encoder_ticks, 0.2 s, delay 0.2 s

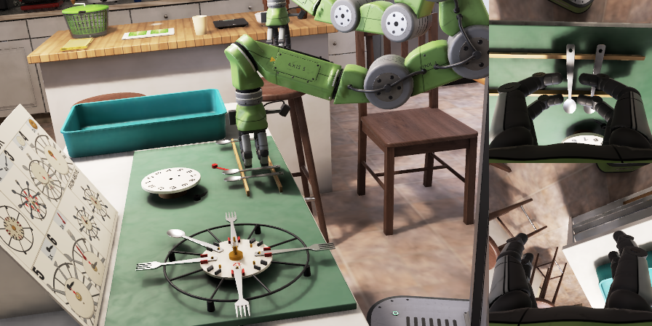R joints 32 18 64 36 105 165 -17, 516 -466 985, 0 0 -100, 0 100 0, 126, tips 18 -74 147, 18 74 147, -18 74 147, -18 -74 147. L joints -3 -25 82 51 52 -137 -15, 471 174 860, 0 0 -100, -33 94 0, 21, tips 18 19 131, 18 -19 131, -18 -18 131, -18 18 131. Torso joints 684. Base. Camera 171 1389 1362, 24 -90 -37, -97 -23 -8
2408,2256,2778,2458,3238,3928,1854,126,18,-74,147,18,74,147,-18,74,147,-18,-74,147,2010,1760,2976,2633,2640,485,1875,21,18,19,131,18,-19,131,-18,-18,131,-18,18,131,684,0,0,2048

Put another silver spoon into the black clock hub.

2409,2255,2779,2458,3238,3928,1853,126,18,-74,147,18,74,147,-18,74,147,-18,-74,147,2009,1763,2941,2644,2614,522,1854,21,19,19,131,18,-19,131,-18,-17,131,-18,19,131,684,0,0,2048
